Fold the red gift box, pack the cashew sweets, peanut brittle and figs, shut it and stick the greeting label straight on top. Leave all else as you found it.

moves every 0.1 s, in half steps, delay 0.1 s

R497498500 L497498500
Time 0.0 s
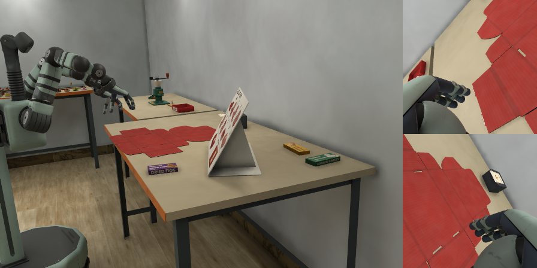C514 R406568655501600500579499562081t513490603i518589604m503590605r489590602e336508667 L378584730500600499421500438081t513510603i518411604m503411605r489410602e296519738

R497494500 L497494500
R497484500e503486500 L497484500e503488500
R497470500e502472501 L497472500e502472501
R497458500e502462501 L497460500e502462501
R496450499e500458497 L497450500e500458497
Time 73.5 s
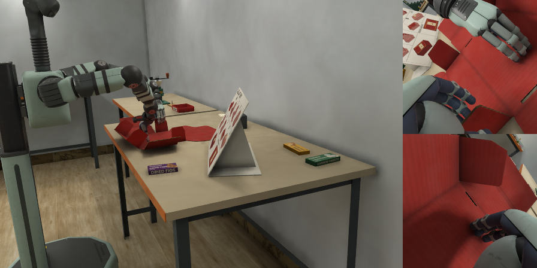C514 R423614698500600504455496589081t512489603i518589604m504589605r489590602e428530616 L437601735500600500457500590030t512479604i517430606m503443605r489442602e363528745

Rm498494502 Li500503500
Rt502512503 Li500503500
Li500503500
Lt500499500i500501500m500502500r500502500
Rm498494502 Lt500496500i500504500m500505500r500505500
Li500505500m500505500r500505500
Rt503512503 Lt500496500i500506500m500505500r500505500
Lt500497500i500506500m500505500r500505500
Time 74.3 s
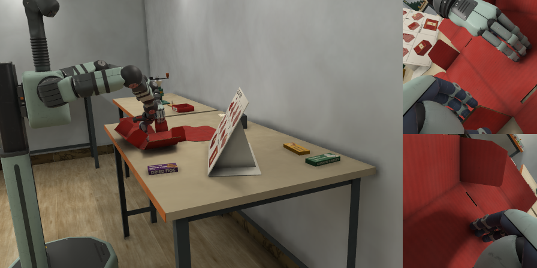C514 R423614698500600504455496589081t512490603i518589604m504589605r489590602e428530616 L437600735500600500457500590022t512476604i517436606m503446605r489446602e363528745

Rm498495502 Lt500496500i500506500m500505500r500505500
Lt500496500i500506500m500506500r500505500
Lt500496500i500506500m500506500r500505500
Rm498495501 Lt500496500i500506500m500506500r500505500
Rt504511503 Lt500496500i500506500r500504500
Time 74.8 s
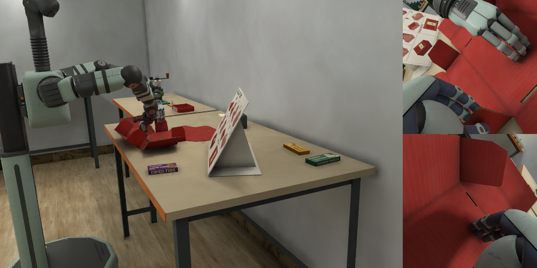C514 R423614698500600504455496589081t512490603i518589604m504589606r489590602e428530616 L437600735500600500457500590008t513471604i517445606m503454606r489454602e363528745

Lt500501500i500506500m500501500
Li500507500
Li500507500m500500499
Lt500494498i500503498m500503498r500502499
Lt501484495i500507496m501506497r501503499
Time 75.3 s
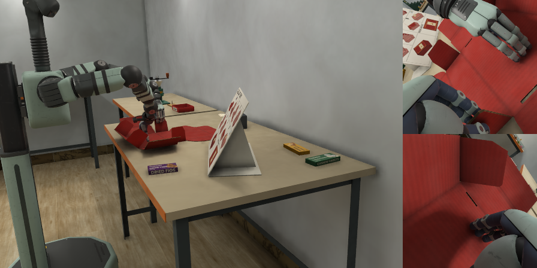C514 R423614698500600504455496589081t512490603i518589604m504589605r489590602e428530616 L437600735500600500457500590003t513472605i517455606m503456606r489457603e363528745

Lt503476490i499510494m501508496r501504498
Rt504510502 Lt503475489i499511495m501509496
Li499510495r501505498
hold
Rm497496501 Lm500509495
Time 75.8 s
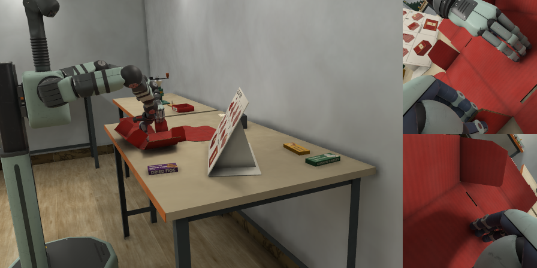C514 R423614698500600504455496589081t512490603i518589604m504589605r489590602e428530616 L437601735500600500457500590000t513468604i516458604m504458606r490458602e363528745

Li501509496
hold
Rt505510502
Rt505509502m498496502 L496498499
Rt505508502 L491494496500500497500
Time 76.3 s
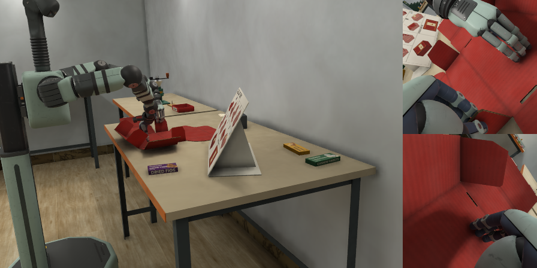C514 R423614698500600504454497589081t512490603i518589604m503589605r489590602e428530616 L437601735500600500457500590000t512468604i516458604m501458605r490458602e363528745

Rt504506501m497496502 L484494491499500494500
Rt504505501 L481492489499498494500
Rt504504500 L475494487501498496500e473492523
Rt504503500m497496502 L470496483499500494500
L464498478499500494500
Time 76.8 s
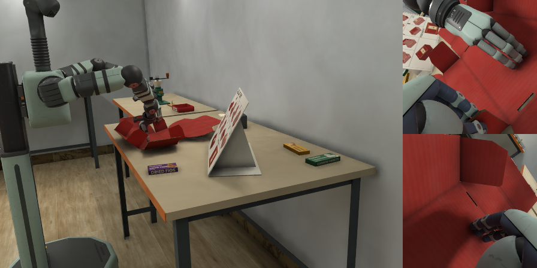C514 R423614698500600504454496589081t513490603i518589604m504590605r489590602e428530616 L433599732505600500457502590000t511469604i516458604m501458605r490458602e358525750

Rt504504501 L462502477499500492500
L463508475499500492500
Rt501504501 L463514475499502494500
Rm498495501 L463520475499502494500t506475489i501509496r500503498
Rt500505501 L465526479499500494500
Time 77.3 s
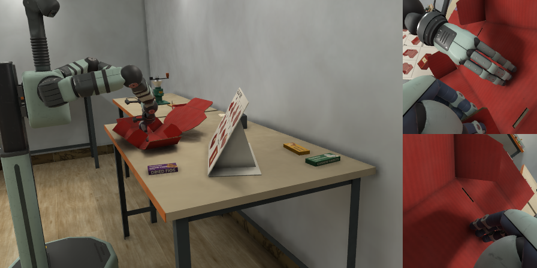C514 R423614699500600504455496589081t516490603i518589604m502590606r489590602e428530616 L425600727515599500458506590000t510468604i516458604m501459605r490459602e348523756

Rt499505501 L469532482498500496500
L473536483498500496500
Rt499505501m500495501 L478538486498502496500t507476489r500501500
Rt499505501 L483536490500502497500
Rt498505501m501494501 L488532493498500499500t506478489i499512494m503509495
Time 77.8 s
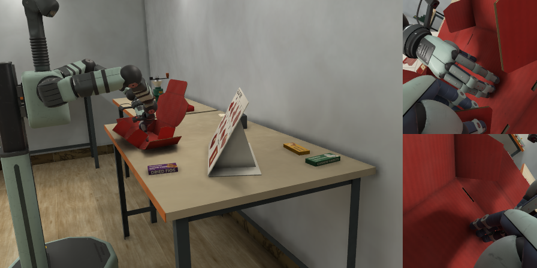C514 R423614699500600503455497589081t515490603i518589604m502591605r489590602e428530617 L420606723522598500459510591000t512467604i518455605m501458605r489459601e342526760

L489528494498500499500
Rm501494502 L492522497
Rt497505501m501494502
hold
Rt496505501m501493502 Lt503479490i496514493r501502499
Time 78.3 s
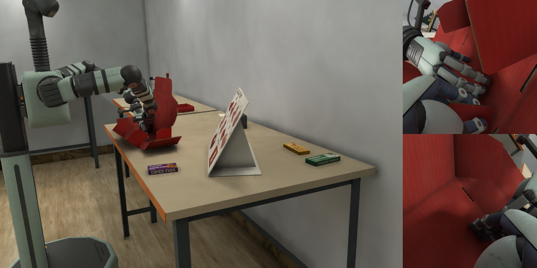C514 R423614699500600503456497590081t515490603i518589604m502591605r489590602e428530617 L418609723524597499459511591000t514466603i521455605m502459604r489459602e341528761

Rm502493502
Rt495505501
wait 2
Rt494506500
Rt497512503i500493502m501494501r500497500 L497510498t502477489i493514493
Rt498513502i500490501m501492500r500493500 L497514498499498502500
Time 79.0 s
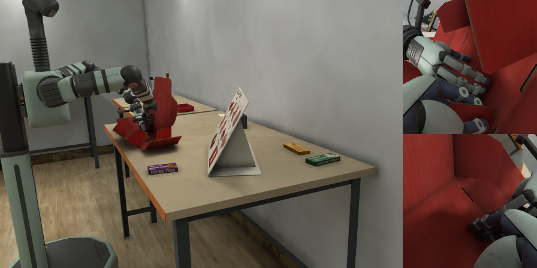C514 R423614699500600504456497590081t515490603i518589604m503590605r489590602e428530617 L418609723524597500459511590000t515467604i523456605m502460604r490460601e341528761

Rt498512502i500488501m501489500r500490500 L497516498499494502500
Ri500496500m501487501r500490500 L496516499500492503500
R496504489497498500500i500494500m501487501r500495500 L497516500t503478490i498514493m503510495r500501500
R484462488494498501500m500493501r500496500
R468422486496498499500t499508501m500494501
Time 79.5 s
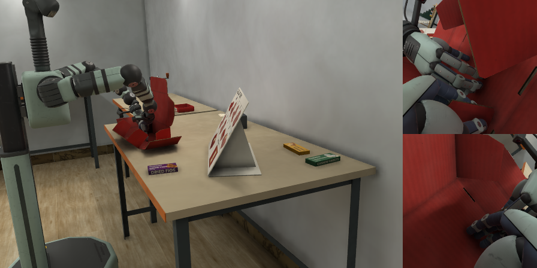C514 R422613697500600501455499590069t513498604i517578605m503581605r489578602e428529617 L418611722524597500456511589000t513466603i517455605m502459604r490460601e341528761

R446404482497498498500t500501500m500499500
R427418474495498496500t500507501i500496501m500497500
R415436470494498498500t501500500i501500500m500499500e487452478 Lt502479490i501513494m503511493r500502499
R407456468494498498500t500501500i501500500
R402474468494500498500t500505500i500497500m500499500
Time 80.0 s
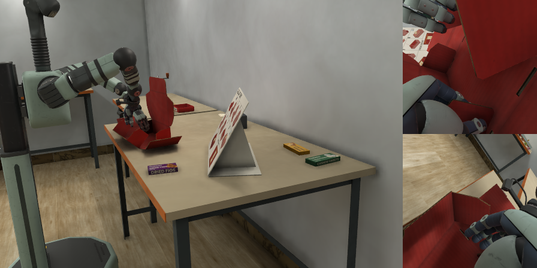C514 R402591690502600496454504589060t513504605i518575605m503577606r489576602e424510609 L419611722524597500456511589000t513466603i514456604m503458605r489460602e341528761

R400496471495498496500t500499500i500501500m500498500 Lm502510494
R401522476495498496500
R416550490494498498500
R444578506496498499500e505548568
R477574515496498499500e507556555 Lt502479490m503511493
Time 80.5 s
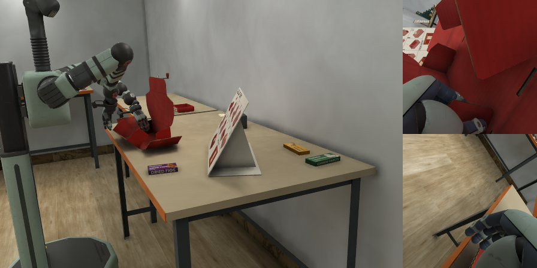C514 R380598686505600492453510588060t513503605i518575605m503576606r489576602e421508617 L418611722524597500456511589000t513466603i514456604m501458605r489460602e341528761

R510542517
R531504518
R539480519 Lt501480491m502510495
R542472521
R545476523
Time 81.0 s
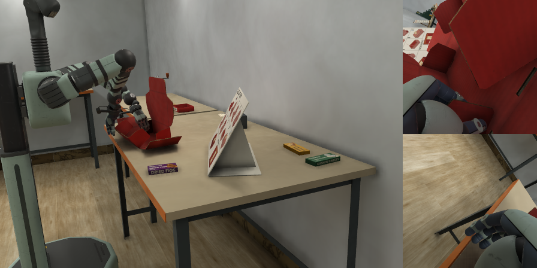C514 R385603691505599490452511587060t513503605i518575605m503576606r490576602e421514623 L418611722524597500456511589000t512466603i514456605m501458605r489460602e341529761

R546484522 L496508499502498497500m503512494
R546492522 L494508498507498488500
R535498516500502500500r498500500 L491506498513500480500
R517500507 L490506497515500476500i502513494m502510494
L491506496513500475500
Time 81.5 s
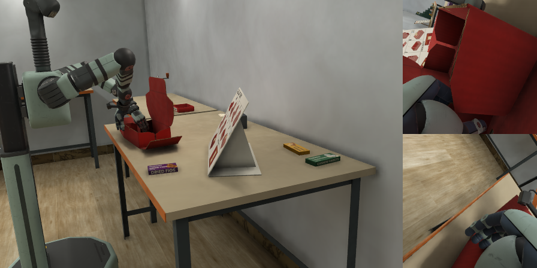C514 R395600696505599491452511587060t513503605i518575605m503576606r491576602e421513622 L418611722535593507456510589000t512466603i514456604m503458605r489459602e338529763

L492506497513500475500e476518512
R503502500r497500500 L492506497513500475500t501479491m503512492e476522512
L492506497515500473500
L492506494516500472500
L492508494517500470500m501511493
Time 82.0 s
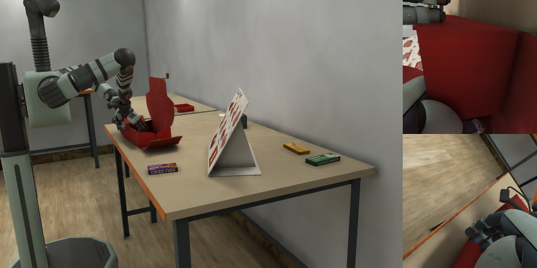C514 R395600697505599491452511587060t513503605i518575605m503576606r490576602e421513623 L418611723557580518458509590000t512466604i514456604m503458606r489459602e332533766

L492508494516500475500
L491512496510500487500
Lt503477489i502511495m499508495r501504498
Rr498500501
hold
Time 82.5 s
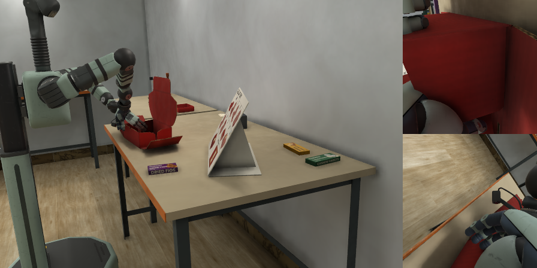C514 R395600696505599491452510587060t513503605i518575605m503576606r490576602e421513623 L418610722566571524459508591000t512466604i515456604m503458606r489458602e330536766

R502500497
R506490465500506500500
R510480423504508501500e517488416
R516474397506508502500e517490386
R524474393506508502500r501500499e509492377
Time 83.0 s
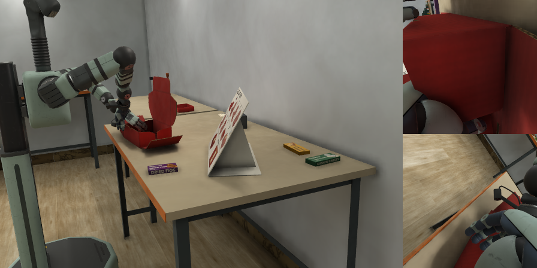C514 R397597686505600493455508589060t513503605i518575605m503576606r488576603e423511614 L418610723566571524459508591000t512466604i515456604m501458606r489458602e330535766

R532478399503508502500r502500499e499498377 L490514497
R536482405503508502500
R542484409506508502500
R549484410506508502500
R554488410503508502500
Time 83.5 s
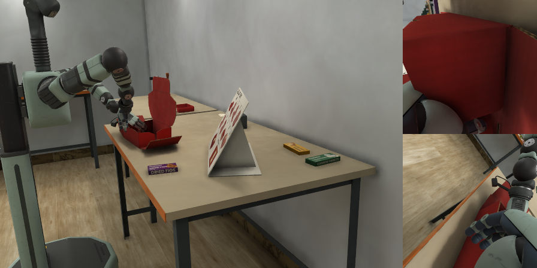C514 R407592659502600499462502593060t513503605i518575605m503576606r490576602e422511579 L418610722566571524459507591000t512466604i515456604m501458606r489458602e329536766

R557490416503508502500
R565494421504508501500
R569496427504508501500
R574500430503508502500
R579504437505508504500
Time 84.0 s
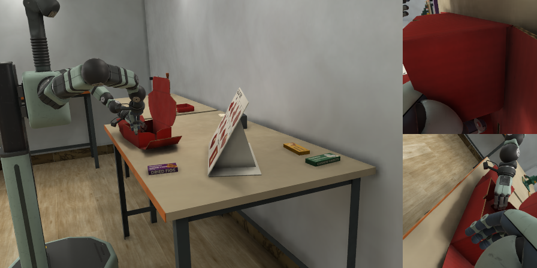C514 R425590637500600504470497595060t513503605i518575605m503576606r490576602e411519554 L418610722566571524459507591000t512466604i515456604m501458606r489458602e329536766

R583508445506510502500e493522485
R586514451504510501500e506514502
R589522461504508501500e519502519
R590530472504508501500e531502535
R585546486504508501500e540512544 L493516500502502494500
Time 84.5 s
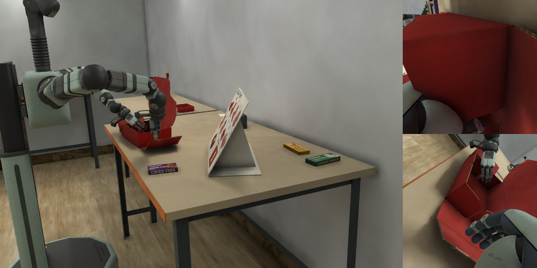C514 R449594623498600509478491597060t513503605i518575605m503576606r490576602e410524551 L418610722566571524459507591000t513466604i515456605m501458606r489458602e329536766

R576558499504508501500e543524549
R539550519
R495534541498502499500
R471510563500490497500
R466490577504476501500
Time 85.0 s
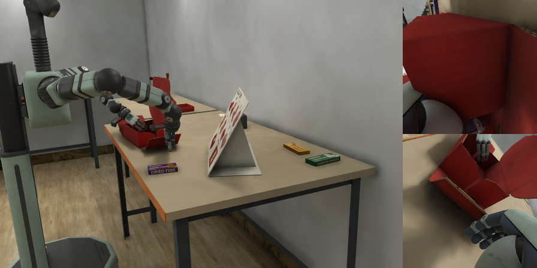C514 R460606628498599511481489598060t513503605i518575605m503575606r490576602e419528561 L418610722566571524459507591000t513466603i515455605m501458606r489458602e329536766

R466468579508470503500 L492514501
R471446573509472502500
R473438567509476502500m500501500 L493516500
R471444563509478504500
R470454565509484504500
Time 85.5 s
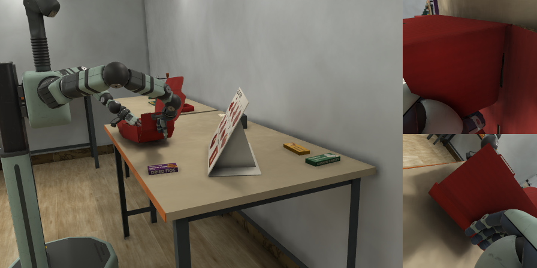C514 R452595648492598517458481589059t513503605i518575605m503574606r490576602e423524572 L418610722567571524459507591000t513461602i515456604m502462603r490461601e329536767

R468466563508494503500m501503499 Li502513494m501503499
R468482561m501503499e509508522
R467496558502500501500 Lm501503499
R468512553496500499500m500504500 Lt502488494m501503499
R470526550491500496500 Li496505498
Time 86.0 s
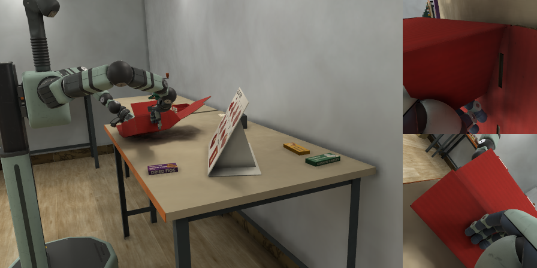C514 R444589664489597521455477586057t513503605i518575605m504570604r490576602e426524578 L418610722567570524460508591000t513452598i520463602m503464603r490462600e329536767

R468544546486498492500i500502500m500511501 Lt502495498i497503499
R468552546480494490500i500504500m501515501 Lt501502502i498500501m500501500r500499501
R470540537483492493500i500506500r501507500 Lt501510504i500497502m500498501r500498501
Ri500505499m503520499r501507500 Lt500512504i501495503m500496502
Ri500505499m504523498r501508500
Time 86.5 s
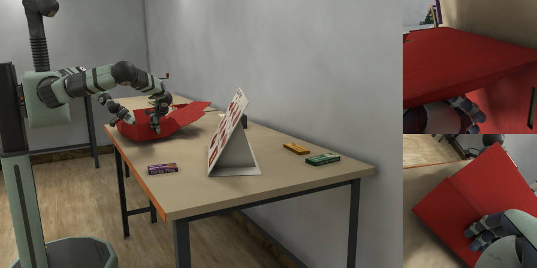C514 R442598670495599511457488590053t513503605i517573606m501564606r489572602e428524588 L416610722568570521462509592000t512453598i518460604m504465603r490461601e327536767

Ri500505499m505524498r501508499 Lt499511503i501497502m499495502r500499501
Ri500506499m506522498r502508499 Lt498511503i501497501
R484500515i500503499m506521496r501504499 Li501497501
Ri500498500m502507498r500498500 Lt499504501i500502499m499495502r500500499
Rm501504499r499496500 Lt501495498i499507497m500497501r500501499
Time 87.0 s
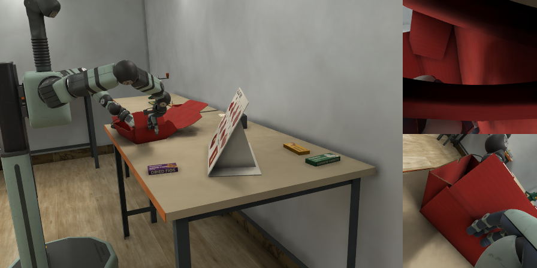C514 R439599674495599509453489588068t513503605i517578605m506588603r490579602e428523590 L417612723568570523460508591000t512455597i519459605m504466601r490460602e329537767

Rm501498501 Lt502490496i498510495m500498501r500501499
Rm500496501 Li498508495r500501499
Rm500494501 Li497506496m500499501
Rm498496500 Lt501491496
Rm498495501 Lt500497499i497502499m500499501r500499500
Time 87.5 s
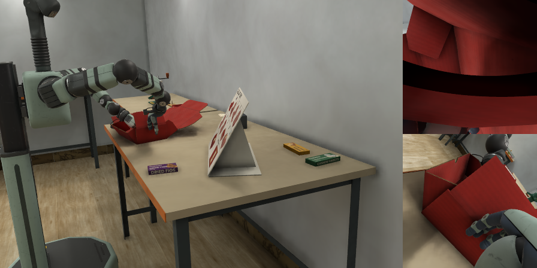C514 R439599673495599509453490588064t513503605i517576605m506582604r489576602e428523590 L417612722568569524460508591000t513451597i520464603m504464602r490461600e329538767

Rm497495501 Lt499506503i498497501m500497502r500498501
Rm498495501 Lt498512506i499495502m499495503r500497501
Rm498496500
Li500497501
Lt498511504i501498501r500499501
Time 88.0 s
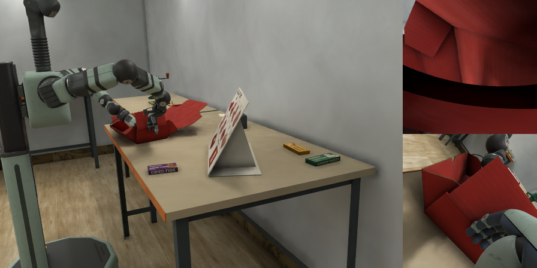C514 R439599673496599509453490588060t513503605i517576605m503575605r489576602e428523590 L417612722568569524460508591000t512452599i519459604m504464602r490458601e329537767

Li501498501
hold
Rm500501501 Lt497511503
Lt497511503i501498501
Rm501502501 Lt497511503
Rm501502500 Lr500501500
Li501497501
